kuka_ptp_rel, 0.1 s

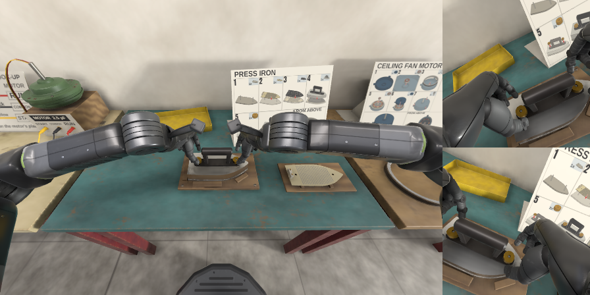R joints 103 42 -91 123 -123 71 -87, 487 -58 100, -1 29 -96, 100 1 -1, 26, tips 15 18 125, 15 75 125, 6 44 75, -10 40 66, -21 39 60. L joints 89 44 -75 124 54 -79 85, 487 80 102, 0 -29 -96, -100 0 0, 26, tips 15 -18 125, 15 -75 125, 6 -44 75, -10 -40 66, -22 -39 60. Torso joints 179. Base. Head 0 37. Camera 165 0 479, 68 0 -73, 0 -100 0

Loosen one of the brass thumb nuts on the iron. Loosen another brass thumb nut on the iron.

R: PTP_REL {A1 -0.16, A2 -0.18, A3 -0.08, A4 -0.02, A5 -0.26, A6 0.01, A7 0.20}
R: GRIP(25.5)
R: SET_thumb({thumb_x -0.1, thumb_y 1.1, thumb_z 0.0})
L: PTP_REL {A1 -0.21, A2 0.20, A3 -0.02, A4 0.10, A5 -0.17, A6 0.15, A7 -0.05}
L: GRIP(25.5)
L: SET_thumb({thumb_x -0.1, thumb_y -1.1, thumb_z 0.0})
